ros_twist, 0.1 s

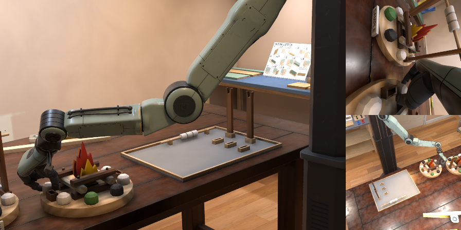R 606 418 966, 20 -49 -85, 83 54 -11, 17, tips 20 31 149, 20 81 150, 8 54 76, -14 52 67. Base. Camera -618 1059 1504, 70 -67 -25, -70 -71 -5

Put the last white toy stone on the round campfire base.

twist: {linear: {x: 0.007, y: -0.006, z: -0.007}, angular: {x: 0.00, y: 0.00, z: 0.00}}
gripper: {position: 0.002}
thumb: {thumb_x: 0.000, thumb_y: 0.000, thumb_z: 0.000}
index: {index_x: 0.000, index_y: 0.000, index_z: 0.000}
middle: {middle_x: 0.000, middle_y: 0.000, middle_z: 0.000}
ring: {ring_x: 0.000, ring_y: 0.000, ring_z: 0.000}
cmd_vel: {linear: {x: 0.000, y: 0.000}, angular: {z: 0.00}}
